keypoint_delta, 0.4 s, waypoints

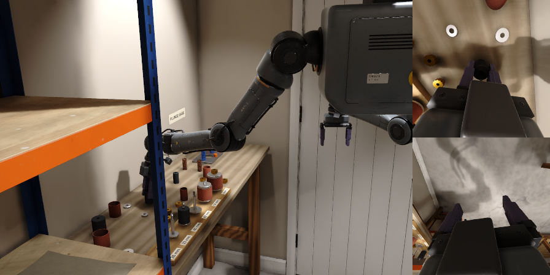R 533 487 1556, 0 100 0, 99 0 -13, 94. L -253 624 1393, -19 97 -15, -64 0 77, 32. Base. Camera 668, -1 27 96, 100 4 0

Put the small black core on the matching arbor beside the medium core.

R499499500 L510460460506500492494500508 B500500500
